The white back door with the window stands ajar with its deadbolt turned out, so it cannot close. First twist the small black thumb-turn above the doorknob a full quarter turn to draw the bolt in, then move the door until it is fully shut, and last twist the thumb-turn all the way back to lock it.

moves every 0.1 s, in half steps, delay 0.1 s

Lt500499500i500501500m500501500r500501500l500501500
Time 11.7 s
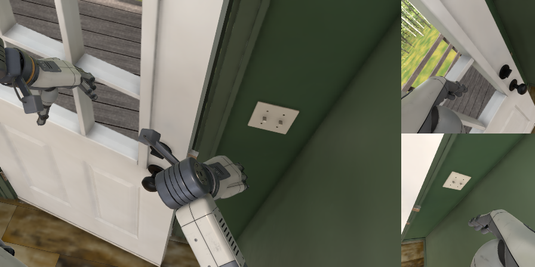C556 R532674330500600500575500566096t515488623i521606624m504606625r487607622l472604602e544651257 L460673372499600500424499435096t515512623i521394624m504394625r487393622l472396602e386663353

L495508496t500489501i500512501m500512500r500512500l500509505
L489518490499502503500i500513501r500512500l500508504
L480534479499506505500t500486501i500513500m500512500r500512500
L472550470498508508500t500487500i500512500m500512500r500512500l501511503
L471552471495508508500t500487500i500512500m500512500r500512500l500513502
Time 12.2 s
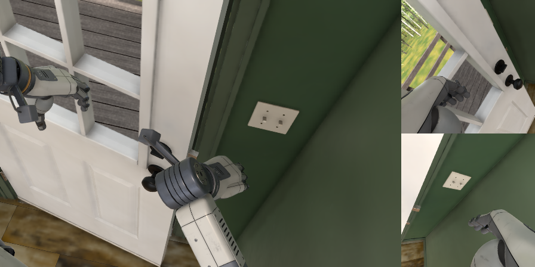C556 R532674330500600500575499566096t515488623i521606624m504606625r487607622l472604602e544651257 L456680367496600499422496438070t515496625i521412625m504409625r488409622l473409608e385673355

L478538479497506507500t500488500i500512500m500512500r500512500l500513501
L487522487t500489500i500512500m500512500r500512500
Lt500490500i500512500m500512500r500512500l500508499
L499502498t500491500i500505500m500512500r500511500l500509500
Lt500492500i500505500m500505500r500505500l500504500
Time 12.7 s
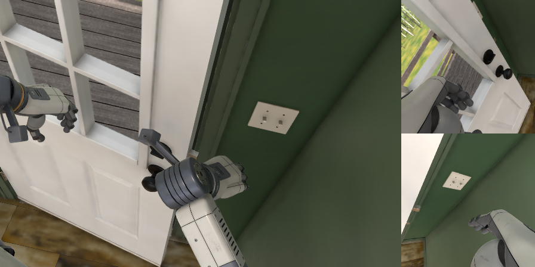C556 R532674330500600500575499566096t515488623i521606624m504606625r487607622l472604602e544651257 L452686364493600498420493440035t515479624i521430625m504429625r488428622l473426609e387681357

Lt500497500i500503500m500504500r500504500l500504500
Li500501500m500501500
Lt501491498i500505499m500504499
L501502502498502501500t500494498i500503499m500502499
L501506502t501487497i500507499m500503499
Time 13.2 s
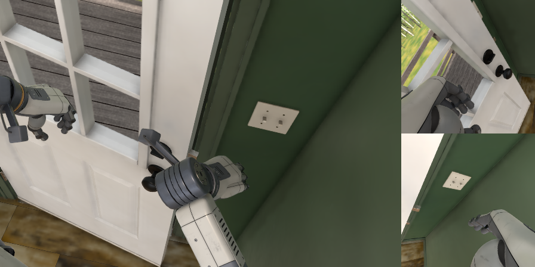C556 R532674330500600500575499566096t515488623i521606624m504606625r487607622l472604602e544651257 L452686364493600497420493440021t516470623i521435625m504434625r488432622l473430609e387681357

L504508502499504503500t499504501i500498500m500499500
L505512504i500497501m500498501
L505516504499506503500
L508520505499508503500e506520506
L509524504499510503500e514522508
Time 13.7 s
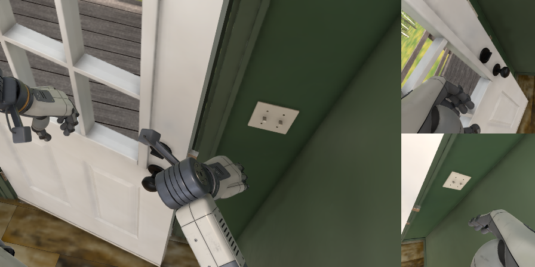C556 R532674330500600500575499566096t515488623i521606624m504606625r487607622l472604602e544651257 L453689365490599497418490444026t515473624i521433625m504433625r488432622l473430609e388683357

L512526504500510504500e515524510
L515528502500512504500e514520508
L517530501500516504500e516520507
L521534499500518507500e521526511
L527536498501520506500e523526512
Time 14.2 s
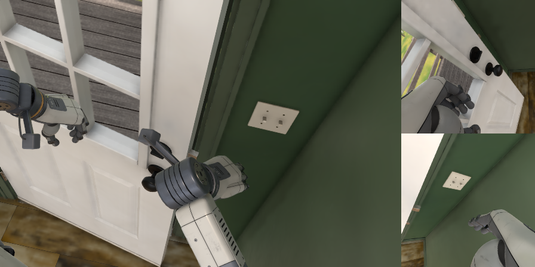C556 R532674330500600500575499566096t515488623i521606624m504606625r487607622l472604602e544651257 L458697365485599498412486455026t515474624i521433625m504433625r488432622l473430609e392690360

L530536496502524508500e526520512
L533536492504526507500e531522512
L535536488504528507500e533522512
L540538485507530508500
L543536483510534508500
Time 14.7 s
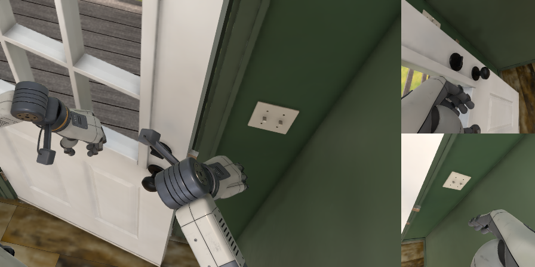C556 R532674330500600500575499566096t515488623i521606624m504606625r487607622l472604602e544651257 L466708363479597507404481478026t515474624i521433625m504433625r488432622l473430609e401695363

L543534478511536510500e546512514
L544532476512538512500e546506514
L544530473515540510500e548502513
L545530470518542510500e549500512
L545528470519544512500e554496512
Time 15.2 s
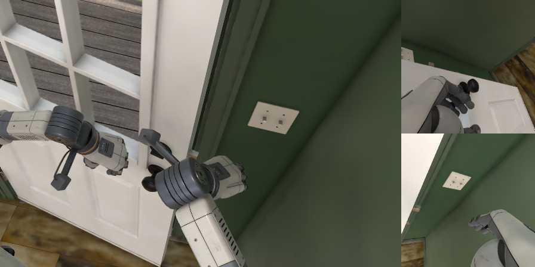C556 R532674330500600500575499566096t515488623i521606624m504606625r487607622l472604602e544651257 L478716357475593528405471511026t515474624i521433625m504433625r488432622l473430609e414697367

L544526468522544513500e556490511
L540524469524544513500e553486510
L536520471527546514500e550480509
L533520473527546514500e554478504
L529518475528544516500e551474504
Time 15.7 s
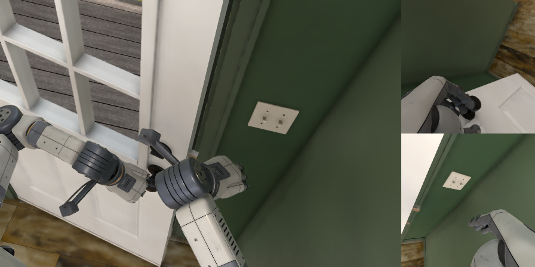C556 R532674330500600500575499566096t515488623i521606624m504606625r487607622l472604602e544651257 L489722350482579559421453540026t515474624i521433625m504433625r488432622l473430609e430693369

L525518480531544516500e549470500
L521516485533544515500e542464500
L519514489534542517500e545464496
L516512492535540519500e543464497
L512510497534538517500e539460495
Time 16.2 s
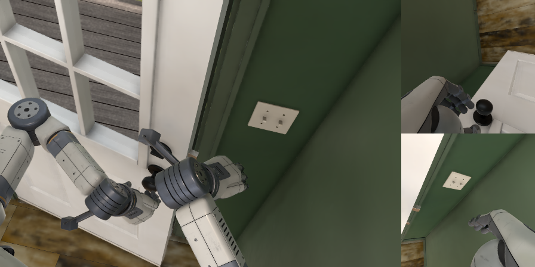C556 R532674330500600500575499566096t515488623i521606624m504606625r487607622l472604602e544651257 L496725348501555584449428547026t515474624i521433625m504433625r488432622l473430609e443684369

L508506502534534517500e534464491
L507504508534532517500e532460487
L506506510532530518500e529462487
L506502513532528518500e524462490
L502498515529524517500e522464486
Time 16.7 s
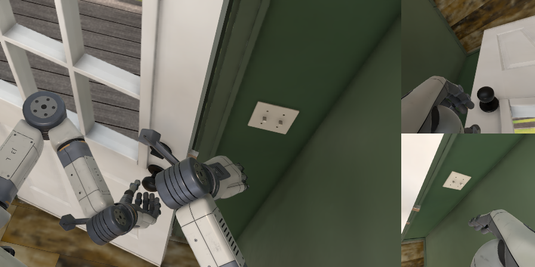C556 R532674330500600500575499566096t515488623i521606624m504606625r487607622l472604602e544651257 L499725350521527594475409532026t515474624i521433625m504433625r488432622l473430609e451673366

L500498516529520517500e520466488
L499496517525518515500e514468489
L499494517524516513500e513472490
L499494517522514513500e512474488
L499494514519512512500e510478489
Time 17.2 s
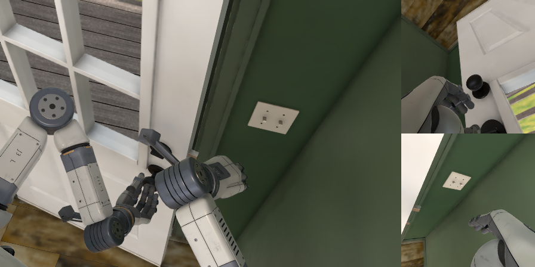C556 R532674330500600500575499566096t515488623i521606624m504606625r487607622l472604602e544651257 L499723355535508593493401511026t515474624i521433625m504433625r488432622l473430609e455665363

L499494514515508510500e506482491
L500494512514506508500e508484493
L498496508510506505500e504488495
L499496505507504503500
hold
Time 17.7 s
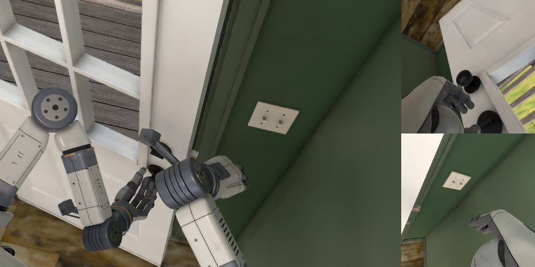C556 R532674330500600500575499566096t515488623i521606624m504606625r487607622l472604602e544651257 L499721358540500592499400500026t515474624i521433625m504433625r488432622l473430609e457661361

hold
L508506509
L517510520
L521506539
L524502551
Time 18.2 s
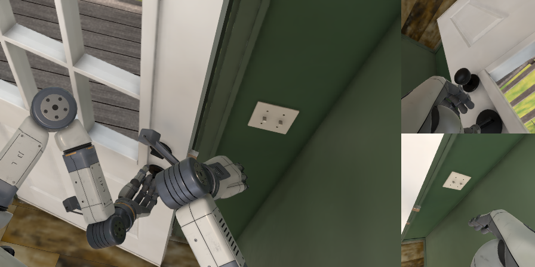C556 R532674330500600500575499566096t515488623i521606624m504606625r487607622l472604602e544651257 L502722362540500592500400500026t515474624i521433625m504433625r488432622l473430609e455662362

L524500555
L521500550
L516498537
L511498526i500501500r500503500l500503500
L508500516t501492498i500504499m500502499
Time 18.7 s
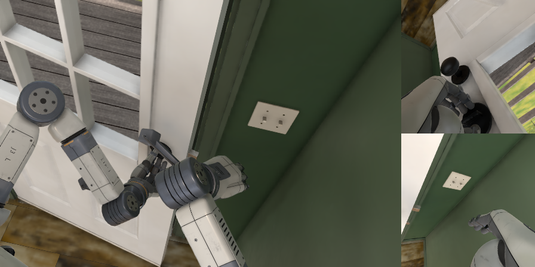C556 R532674330500600500575499566096t515488623i521606624m504606625r487607622l472604602e544651257 L508722374540500592500400500026t515474624i521433625m504433625r488433622l473431609e449662364

L503500510t500497500i500503500m500503500
L502500503t501490498i500505499m500503499
Lt502482494i500510497m500505498
Lt500498500i500502500m500501500
Lt500495498i500504499m500503499r500506500l500506500
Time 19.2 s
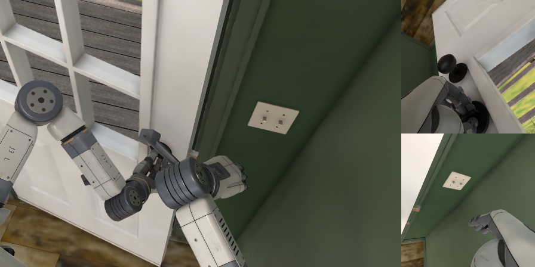C556 R532674330500600500575499566096t515488623i521606624m504606625r487607622l472604602e544651257 L508722375540500592500400500007t516461621i521441624m504438624r488435622l472433609e449662364

Lt502483493i499509497m500505499
Lt504470485i499517493m500510497r500505500l500505500
hold
Li499517493m500507498r500502500l500502500
Lt504472485i499518493m501508497r500503500l500503500
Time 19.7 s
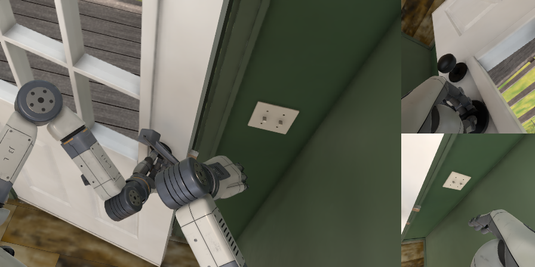C556 R532674330500600500575499566096t515488623i521606624m504606625r487607622l472604602e544651257 L508722375540500592499400500002t516459621i520442624m504441624r488442622l472440609e449662364

Li499519493m501509497r500503500l500503500
Lt504471484i500520492r500503500l500503500
Lm500509496
hold
hold
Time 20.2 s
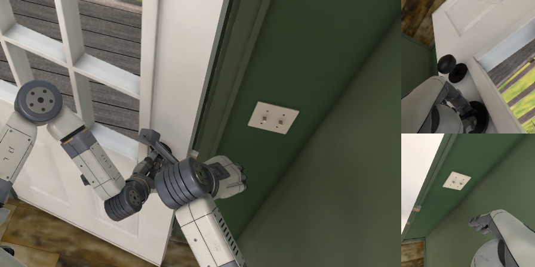C556 R532674330500600500575499566096t515488623i521606624m504606625r487607622l472604602e544651257 L508722375540500592500400500002t515460622i516443624m504442624r487444622l472444609e449662364

L503504501493500485500
L503504501486500469500
L502504499478502452500
L502504499474502438500
L502506499469502430500
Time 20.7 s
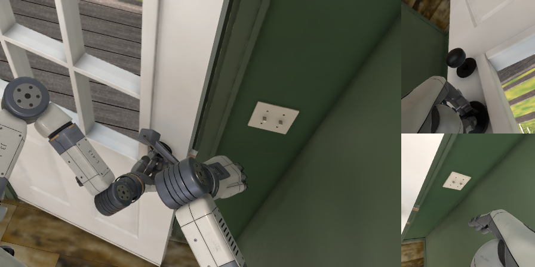C556 R532674330500600500575499566096t515488623i521606624m504606625r487607622l472604602e544651257 L508723375540500592468406514002t515460622i517443624m504442624r487445622l472444609e438667368

L503504498467502422500
L503504498466502420500
L503502498464502419500
L503502498464502419500
L503502498466500420500e461550493
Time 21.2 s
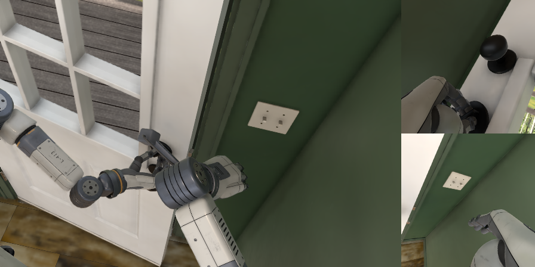C556 R532674330500600500575499566096t515488623i521606624m504606625r487607622l472604602e544651257 L508723375540500592416459537002t515460622i517443624m504442624r487444622l472444609e417683370

L503500498467500422500
L503500498467502422500t505469484i503520491r500501500
L503498498469502425500
L503498498472500431500e524540497
L503498498477500444500i499516493m501511495r500501499
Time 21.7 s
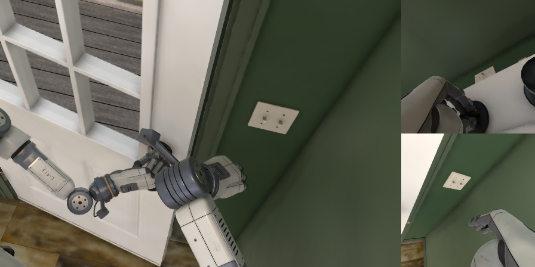C556 R532674330500600500575499566096t515488623i521606624m504606625r487607622l472604602e544651257 L509724375540500592413532538003t513460622i522445624m504439625r487445622l472444609e416695368

L502498499484500458500t507469483i498513494m500513494
L502496499490500476500i497510495m500514494
hold
Lt511468482m500516493
Lt512468483i500511495
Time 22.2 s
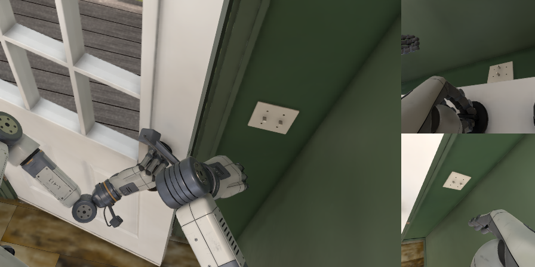C556 R532674330500600500575500566096t515488623i521606624m504606625r487607622l472604602e544651257 L509724375541500591421551535003t510460622i520447623m504438625r487443622l472444609e419699367

L501494502501500502500
L503494510511498522500
L511496522519494542500t513468482i498509496
L519496542522492552500e495462508
L526496559520490551500i498511495m501513494r500500501e508458509
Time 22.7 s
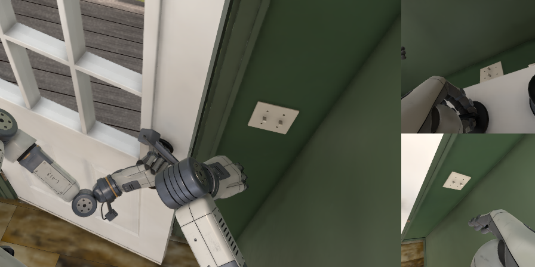C556 R532674330501600500575499566096t515488623i521606624m504606625r487607622l472604602e544651257 L511724379538500593410524537003t513460622i521445624m503440625r487445621l472444609e417694369

L529496567513490532500i499514494r500499501
L529498567506490513500
L526498566501490502500i499516492r500501499
L525498564500490500500
L522498564500488500500
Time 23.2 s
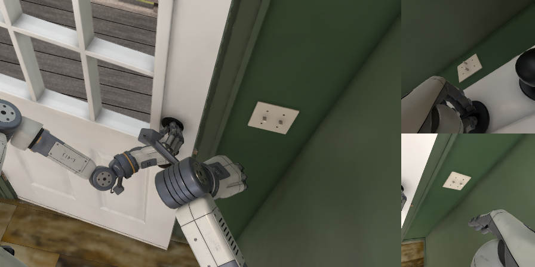C556 R532674330500600500575499566096t515488623i521606624m504606625r487607622l472604602e544651257 L517724397528500596404508528002t515460622i520443624m504441624r487446622l472444609e422690370

L522498564499490498500
L518498557499492498500e524496502
L515498547500492500500e524494502
L513498537500494500500
L510498531500494500500
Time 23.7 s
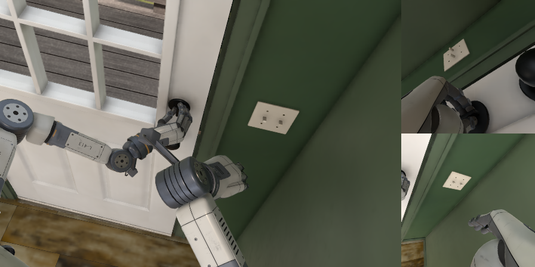C556 R532674330501600500575499566096t515488623i521606624m504606625r487607622l472604602e544651257 L521724411521500598402508521002t516460622i519444624m504442624r487446621l472444609e428690370

L509498530
L508498525501496497500
L505498511
L503498512t505469483i500517493m501509497
hold
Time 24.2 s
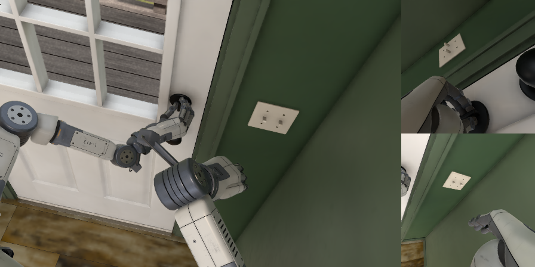C556 R532674329501600500575499566096t515488623i521606624m504606625r487607622l472604602e544651257 L522724414518500598402509518002t515460622i519444624m504442624r487446621l472444609e430691370

hold
L502498508502500511500
L502498503506500525500
L502498503507500538500
L502498503508500547500t505469483i504519492m500508496
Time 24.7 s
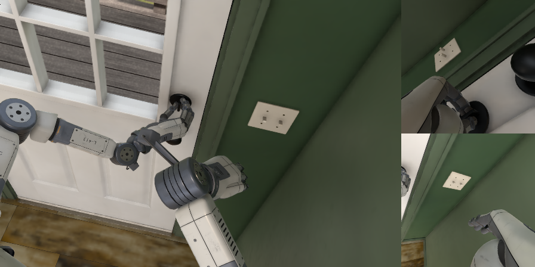C556 R532674330501600500575499566096t515488623i521606624m504606625r487607622l472604602e544651257 L522724414519500598402492519002t516460622i516443624m504443624r487446621l472444609e430687370

L502498503510500555500e518450503
L502500503510500559500
L499506503511500564500t498469483i494518491m500505497
L498506504511500564500e532462495
L499506503511498564500e534478494
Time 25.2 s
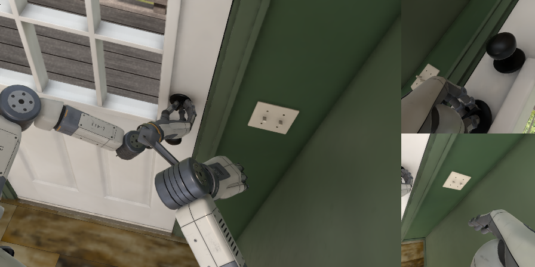C556 R532674330500600500575499566096t515488623i521606624m504606625r487607622l472604602e544651257 L522723414519500598420442515001t519459622i520442625m503444623r487446621l472444609e436675370

L502502503511498564500i500521491e541480491
L504500502510500562500e545480489
L503500501511502561500i504523490m501504499e547486488
L503502501512502563500t498473485i504525489m501503499e550492486
L503504501511500564500
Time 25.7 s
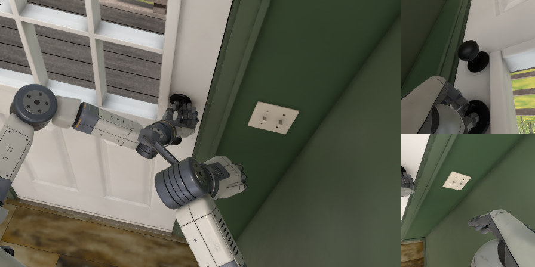C556 R532674330501600500575499566096t515488623i521606624m504606625r487607622l472604602e544651257 L522722415519499598464407506000t521457621i516440625m504446623r487446621l472444609e447670367

L501504502511498564500t495474485i503526488e557502479
L499506503511498564500
L497506502511500564500
L497504502511500561500t493473485i499524488
L497504502510498559500e548528475
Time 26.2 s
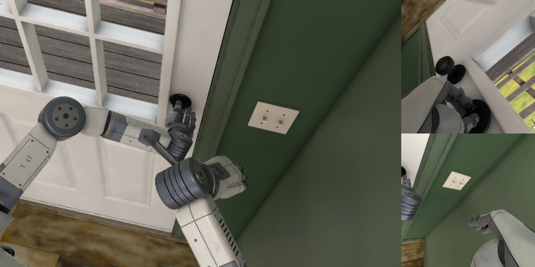C556 R532674330500600500575499566096t515488623i521606624m504606625r487607622l472604602e544651257 L522722414519500598519402496000t520458622i520440625m504445623r487446621l472444609e462671361

L497504502510498555500
L498504501508500544500
L498504501507500531500t495473485i502525488
L498504501503500517500
hold
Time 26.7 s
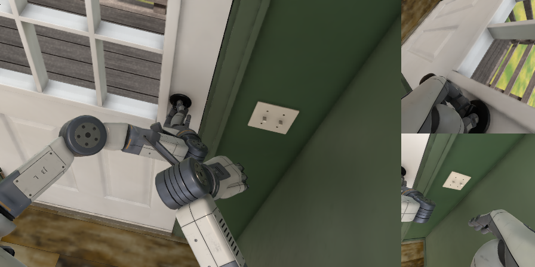C556 R532674330500600500575499566096t515488623i521606624m504606625r487607622l472604602e544651257 L522722414519500598551415490000t520458622i518440625m504446623r487446621l472444609e470676356

Lt492473485m500502500
hold
Lt497480490i501521491m500501499
L498502501500498496500t497493497i501507498m500500499
L497502499499500491500t500501500i501499500m500499500r500499500l500499500
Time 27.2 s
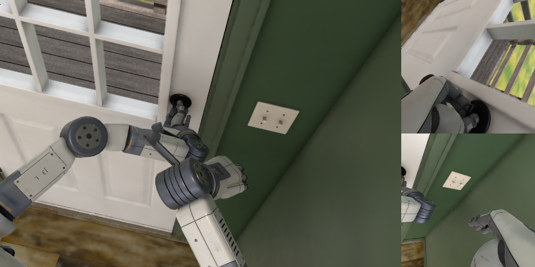C556 R532674330500600500575499566096t515488623i521606624m504606625r487607622l472604602e544651257 L522722414519500598550414491000t520459622i517440625m504446623r487446621l472444609e470676356

L499502498497500488500t500503500i501496500m500497500r500496500l500496500
L497502495496500486500t500504500i500494500m500495500r500494500l500494500
L497502488498500485500t497519501i500482500m500482501r500480500l501485500
L497500476499500487500t495528501i501483500m500483502l500478500
L492498460498500489500t496521501i502489500m500483502r501487500l500483500
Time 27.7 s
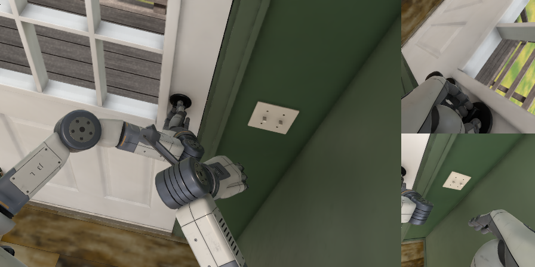C556 R532674330500600500575499566096t515488623i521606624m504606625r487607622l472604602e544651257 L521723412519500598539408493035t518477624i519424625m504431624r487429622l472428610e466674358

L489498443499500491500t497509501m500490501r501491500l500490499
L488500435499500491500
L489500432i501500500r500496500
L488500437
L489500448
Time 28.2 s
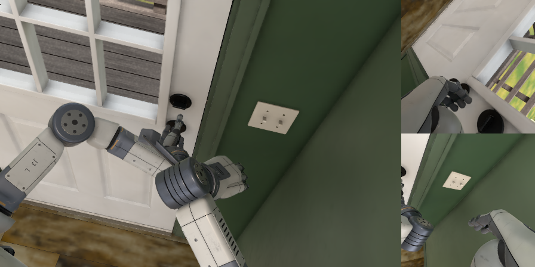C556 R532674330500600500575500566096t515488623i521606624m504606625r487607622l472604602e544651257 L518723395519500598534406493050t515486625i521421625m504421625r488420622l472418609e464671359

L494500471
L499500491
hold
hold
hold
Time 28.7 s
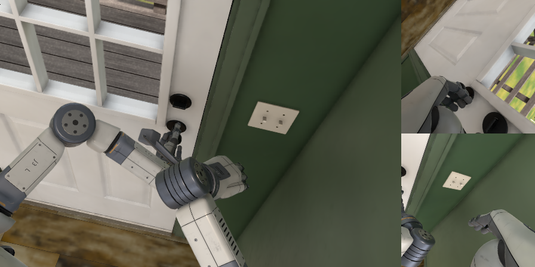C556 R532674330500600500575499566096t515488623i521606624m504606625r487607622l472604602e544651257 L517723391519500598534406493050t515486625i521421625m504421625r488420622l472418609e464671359

hold
hold
hold
hold
hold
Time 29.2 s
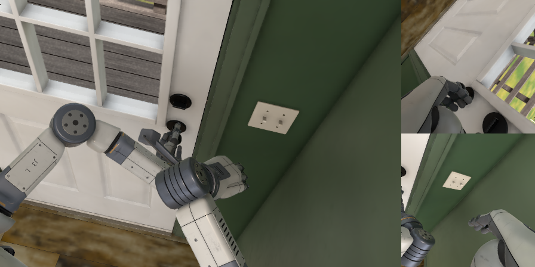C556 R532674330500600500575499566096t515488623i521606624m504606625r487607622l472604602e544651257 L517723391519500598534406493050t515486625i521421625m504421625r488420622l472418609e464671359

hold
hold
hold
hold
hold
